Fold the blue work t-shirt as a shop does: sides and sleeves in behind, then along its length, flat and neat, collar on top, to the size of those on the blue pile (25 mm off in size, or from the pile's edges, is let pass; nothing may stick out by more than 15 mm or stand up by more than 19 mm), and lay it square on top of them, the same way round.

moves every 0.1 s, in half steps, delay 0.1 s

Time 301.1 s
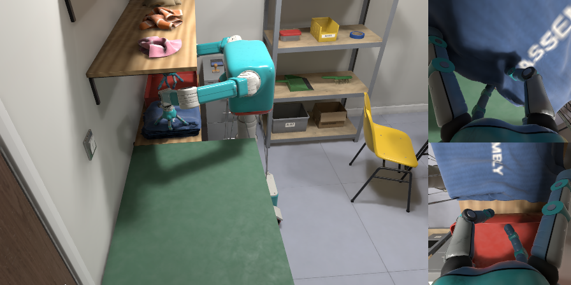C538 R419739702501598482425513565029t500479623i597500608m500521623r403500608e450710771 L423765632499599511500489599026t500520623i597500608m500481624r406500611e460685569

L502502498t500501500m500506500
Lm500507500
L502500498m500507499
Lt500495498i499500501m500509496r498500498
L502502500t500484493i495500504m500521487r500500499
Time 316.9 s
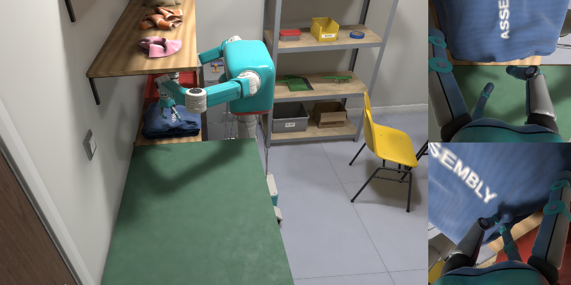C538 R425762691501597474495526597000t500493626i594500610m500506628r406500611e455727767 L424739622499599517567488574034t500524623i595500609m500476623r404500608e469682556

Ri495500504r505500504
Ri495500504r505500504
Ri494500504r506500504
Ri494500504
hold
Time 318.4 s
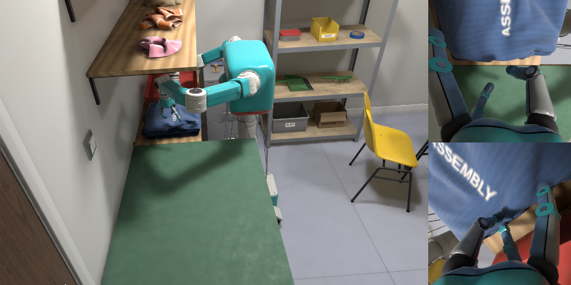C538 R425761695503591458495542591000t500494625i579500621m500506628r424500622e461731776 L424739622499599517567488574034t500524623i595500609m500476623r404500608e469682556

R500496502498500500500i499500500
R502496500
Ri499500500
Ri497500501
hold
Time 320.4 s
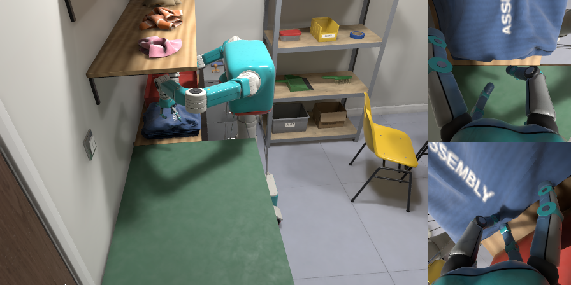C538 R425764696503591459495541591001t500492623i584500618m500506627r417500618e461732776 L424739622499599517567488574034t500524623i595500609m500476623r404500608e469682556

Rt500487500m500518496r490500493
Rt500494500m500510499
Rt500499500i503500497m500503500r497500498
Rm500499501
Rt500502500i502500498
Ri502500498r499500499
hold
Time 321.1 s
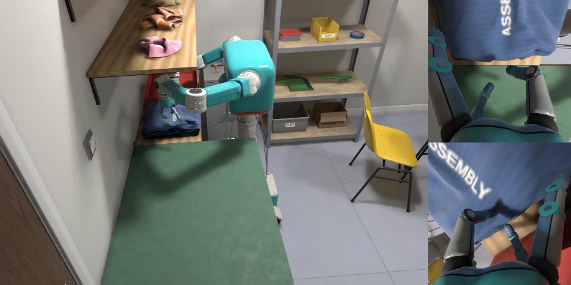C538 R425765696503591459495541591026t500480623i594500611m500520623r405500610e461732776 L424739622499599517567488574034t500524623i595500609m500476623r404500608e469682556

Rt500503499m500496499r499500499
Rt500506497i500500499m500491496r501500501
Rt500507497i497500502m500489496r504500504
Rt500498501i502500498m500503501r498500498
Ri505500495m500507503
Rt500495502i508500493
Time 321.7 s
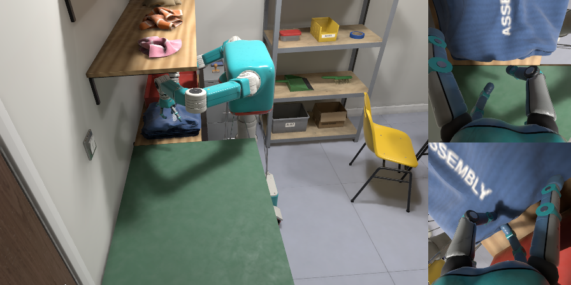C538 R425764696503591459495541591017t500484622i590500614m500514621r406500611e461732776 L424739622499599517567488574034t500524623i595500609m500476623r404500608e469682556

hold
hold
R500492500502502502500i503500497
R500486500506502502500
R502478500510500500500
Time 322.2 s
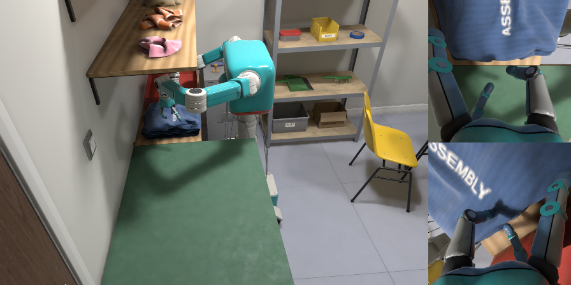C538 R425764696502592460495540591025t500480623i595500610m500519623r404500608e461732776 L424739622499599517567488574034t500524623i595500609m500476623r404500608e469682556

R502472500512500500500
R502466500514500503500i503500497
R500462498520500503500
R500462496522500501500
R500466496520500501500
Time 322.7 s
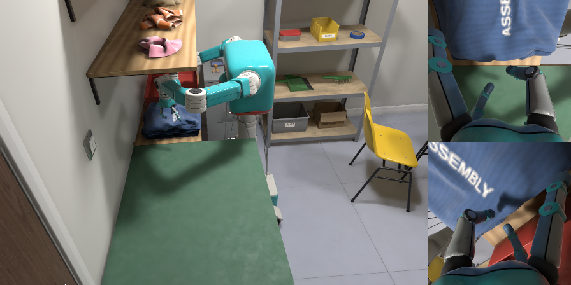C538 R424756696501597474495526596025t500480623i594500611m500519623r404500608e456725772 L424739622499599517567488574034t500524623i595500609m500476623r404500608e469682556

R500472498518500501500
R502476498514500501500
R502484498508500500500
hold
hold
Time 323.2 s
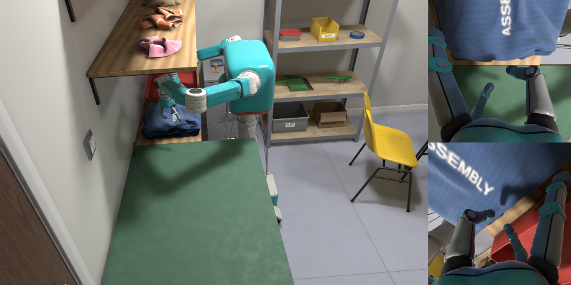C538 R424751696501599486495514599025t500480623i594500611m500519623r404500608e451718766 L424739622499599517567488574034t500524623i595500609m500476623r404500608e469682556

R500490502500494502500
R498482502500488502500
R496478504500482502500
R496474506500476504500
R496472508500472504500
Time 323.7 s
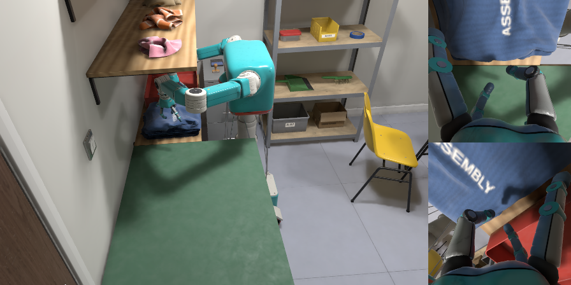C538 R423748696501599486484514598025t500480623i594500611m500519623r404500608e450717766 L424739622499599517567488574034t500524623i595500609m500476623r404500608e469682556

R496474508500470504500
R494478508500468504500
R494480508498468506500e498478512
R494480506498470506500e497470516
R496482506498470506500e497468516
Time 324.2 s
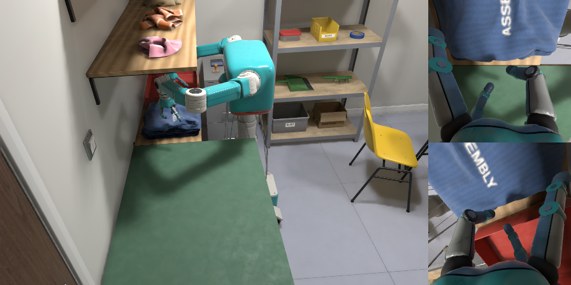C538 R421743698500599486456513589025t500480623i594500611m500519623r404500608e449712768 L424739622499599517567488574034t500524623i595500609m500476623r404500608e469682556

R496484506498468504500e498476510
R494486506498470504500
R494486506498472504500
R496490506498474504500
R498492504498480504500
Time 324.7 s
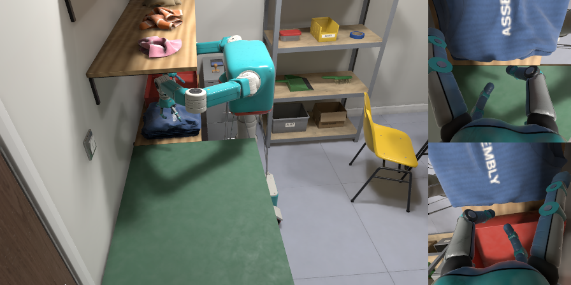C538 R419740700501599484432512572025t500480623i594500611m500519623r404500608e449706770 L424739622499599517567488574034t500524623i595500609m500476623r404500608e469682556

R500494502498486504500
hold
R502496500500498500500
L502496500
hold
hold
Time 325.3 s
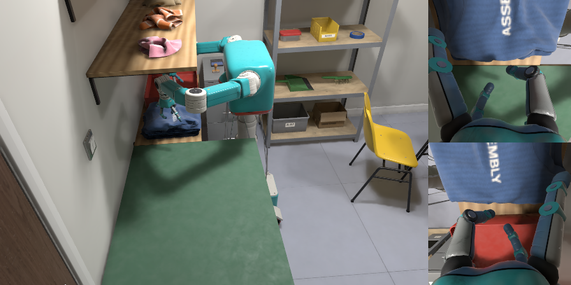C538 R419739700501599483426512566025t500480623i594500611m500519623r404500608e449706771 L424739622499599517567488574034t500524623i595500609m500476623r404500608e469682556

Lt500507503i497500503m500493503r503500503
Lt500522505i490500508m500477505r510500508
Lt500538502i482500512m500462502r518500512
Lt500538498i481500512m500459498r520500512
Lt500528495i486500508m500471495r515500508
Li492500504
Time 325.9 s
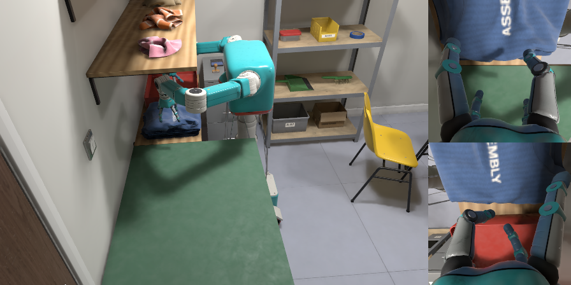C538 R419739700501599483426512566025t500480623i594500611m500519623r404500608e449706771 L424739622499599517567488574113t500564626i578500621m500437626r422500621e469682556

hold
hold
Ri502500498
Rt500492503i499500501m500508503r503500503
Rt500475505i492500506m500525505r511500508
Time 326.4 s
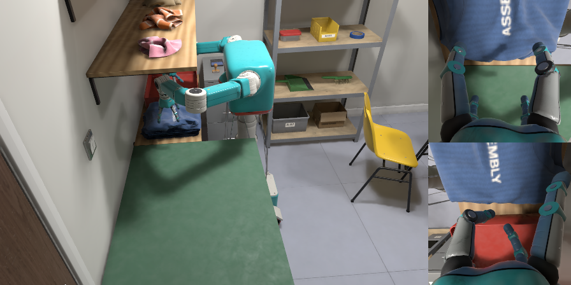C538 R419739700501599483426512566026t500480623i594500611m500520623r404500608e449706771 L424739622499599517567488574126t500573623i573500623m500428623r427500623e469682556

Rt500462503i484500510m500542502r519500512
Rt500458498i481500511m500544498r520500512
Rt500471496i486500507m500532495r514500508
Rt500483495
hold
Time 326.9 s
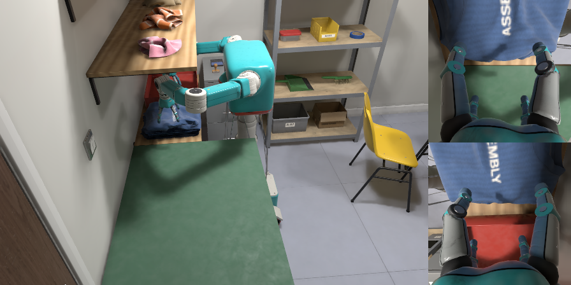C538 R419739700501599483426512566124t500431625i575500622m500569625r425500622e449706771 L424739622499599517567488574126t500573623i573500623m500428623r427500623e469682556

Rt500497499
Rt500504500i495500500m500497499r505500500 L504496502t500495500i495500500m500505500r505500500
R512498496t500514500i488500500m500488500r513500500 L510498506498500500500t500487500i488500500m500513500r512500500
R522500493502500500500i488500500 L517500515t500488500i489500500m500512500r512500500
R532502489504500500500t500510500i489500500m500489500r510500500 L527502521496502500500t500490500i490500500m500511500r511500500
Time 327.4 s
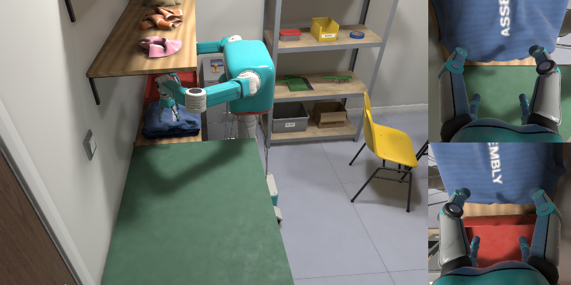C538 R420739700501599483426512566114t500436623i565500623m500564624r436500624e449706771 L425739623499599516567489574114t500564623i565500624m500436623r435500624e469682556

R539506485506500500500t500506500i489500500m500489500r510500500 L533504525494500500500t500494500i489500500m500511500r511500500
R543510484508500500500t500504500i489500500m500489500r511500500 L537508527494500500500t500495500i489500500m500512500r511500500
R545512484508500500500t500504500i489500500m500489500r510500500 L539510529494500500500t500495500i490500500m500512500r511500500
R545512482506500500500t500505500i489500500m500489500r510500500 L539512529494500500500t500495500i489500500m500512500r511500500
R545516484506500500500t500507500i488500500m500489500r511500500e496494492 L541514528494500498500t500493500i489500500m500512500r511500500
